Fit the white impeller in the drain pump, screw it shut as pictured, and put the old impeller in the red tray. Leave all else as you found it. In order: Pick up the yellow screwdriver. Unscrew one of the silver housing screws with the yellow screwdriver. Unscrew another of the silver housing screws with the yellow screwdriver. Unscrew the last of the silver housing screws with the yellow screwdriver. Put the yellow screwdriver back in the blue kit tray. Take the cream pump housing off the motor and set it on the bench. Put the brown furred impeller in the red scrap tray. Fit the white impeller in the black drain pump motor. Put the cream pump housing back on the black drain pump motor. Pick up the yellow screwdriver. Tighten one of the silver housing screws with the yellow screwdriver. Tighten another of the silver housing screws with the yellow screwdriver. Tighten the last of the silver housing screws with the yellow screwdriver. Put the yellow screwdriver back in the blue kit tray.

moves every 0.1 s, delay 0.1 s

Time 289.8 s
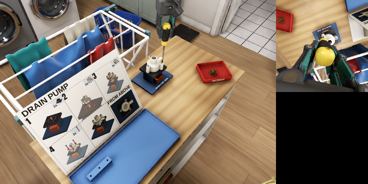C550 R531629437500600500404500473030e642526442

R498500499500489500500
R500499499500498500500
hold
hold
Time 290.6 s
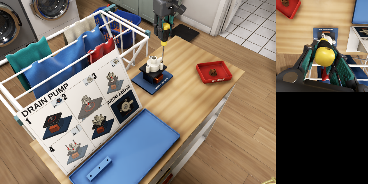C550 R529630436500600500415500448030e641528443

R501506500500506500500
R502504500500514500500
R505504500500526500500
R507504499500537500500
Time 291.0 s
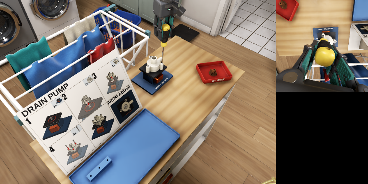C550 R530631437500600500410500457030e641528443

R508504498500545500500
R508504497499549500500
R507504496499550500500
R506503495499550500500
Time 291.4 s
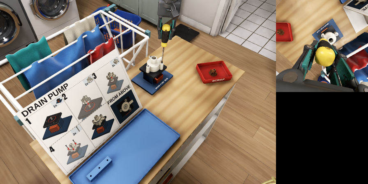C550 R533631437499600501402499520030e643524442

R505503494499550500500
R504503493498551500500e494486493
R503503492498551500500e488477488
R502503492499551499500e482470483
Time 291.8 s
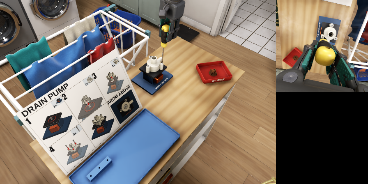C550 R535631434499600501443499582030e642518439

R501503492499552499500e481474483
R500503492498553499500e483479485
R499503492498552499500
R499503493498546499500
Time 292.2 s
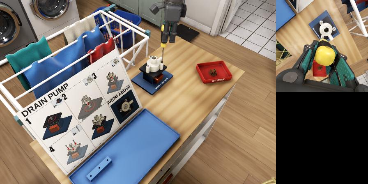C550 R535631432499600502517499599030e635505432

R498503494498538500500
R499503495498527500500
R499503496498519499500
R499503498498511499500
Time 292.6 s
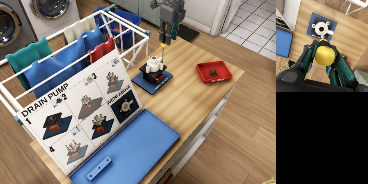C550 R534631430499600502565499576030e629499427

hold
R501503499498503500500
hold
R500502498
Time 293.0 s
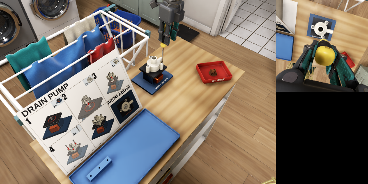C550 R534631430500600501571499570030e628499426

R499492498498501498500
R497479498498499497500
R493473491499494495500
R490481481500487493500
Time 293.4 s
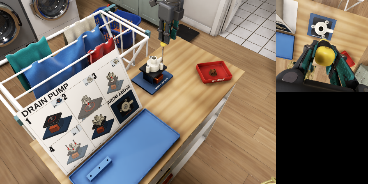C550 R533628429502600500571499571030e629498426

R485493474500484491500
R483501470500484490500e464500484
R484506468500484490500
R486507467500484491500
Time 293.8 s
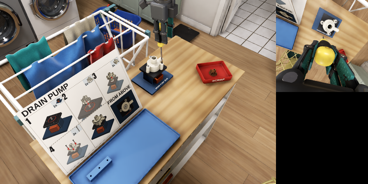C550 R528623419514599501553491584030e619497421

R486507467500484491500
R486510467500485491500
R485511466500485491500
R486512465500484491500
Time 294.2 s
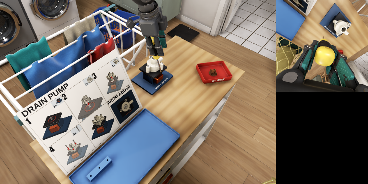C550 R522627405527596506530485594030e602500413

R487512465500484491500
R488513464499484491500
R488514464499484491500
R489515464500485491500
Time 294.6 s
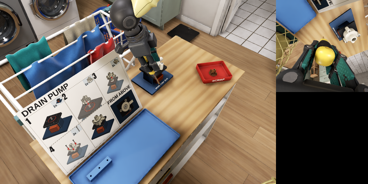C550 R516633389538591514503484599030e586505404

R489515464500485491500e464514470
R489515463500484491500
R491517462500484491500
R491518463500484491500
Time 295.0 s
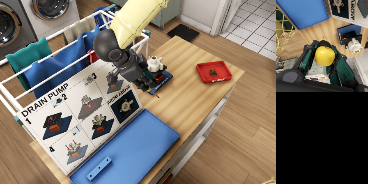C550 R511640373546585524477486596030e570512392

R492519464500484491500
R493521464500484491500
R494524466500484491500
R495528470500484491500
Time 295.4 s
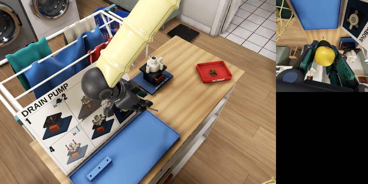C550 R507648357551578536453491588030e557521378

R497531478500485492500
R499534486500486492500
R500531493500490494500
R500525497500496498508
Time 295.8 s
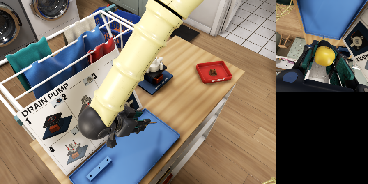C550 R506662347551571548433499574030e547535367

R500514500
R501505500
R497505497e499509502
R492512493e497523504
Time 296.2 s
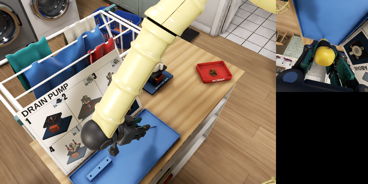C550 R506669347551571549430500572031e545541365

R489520490e495529500
R488525489e493529492
R490527489e495534496
R491526491e498537502
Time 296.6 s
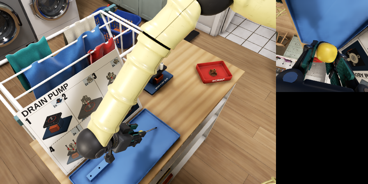C550 R501677343552570549431500572031e542552364

R493525494
R495523496
R497518496
R498513497
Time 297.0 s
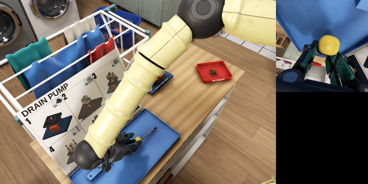C550 R498688340552570549431500572031e541566363

R500508499
R500505500499500501516
hold
R500500500500500500500
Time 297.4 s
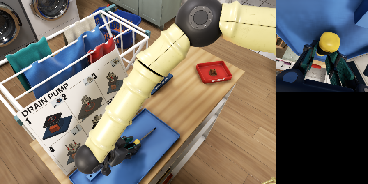C550 R498692339551571549430500572036e541570361

hold
hold
hold
R497485497
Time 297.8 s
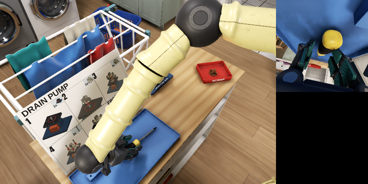C550 R498692339551571549430500572047e541570361

R494470493
R496459492
R503456493500500500540
R514456497500500500540
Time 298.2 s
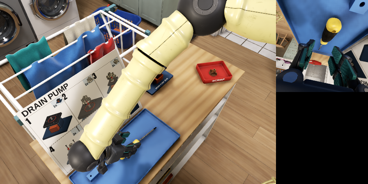C550 R496679336551571549430500572047e541562362

R525459500500500499540
R531462502500500499540
R532464502500501499540
R528469502500501499540
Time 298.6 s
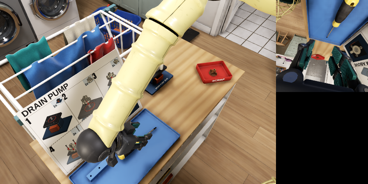C550 R507661336550571550430500571053e545544369

R522476502500501499527
R513486501
hold
hold
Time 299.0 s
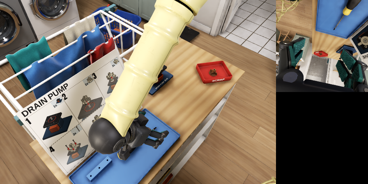C550 R515652337550571549430500572090e550533374

hold
hold
hold
hold
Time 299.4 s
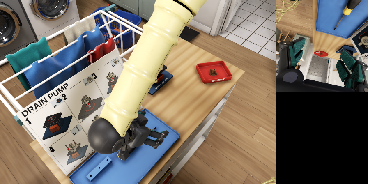C550 R515652337551571549431500572090e550534374

hold
R500500500
hold
hold
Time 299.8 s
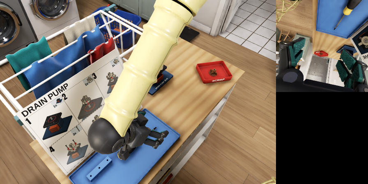C550 R515652337551571549431500572090e550534374

hold
hold
hold
hold
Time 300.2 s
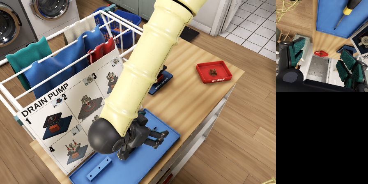C550 R515652337551571549431500572090e550534374

done
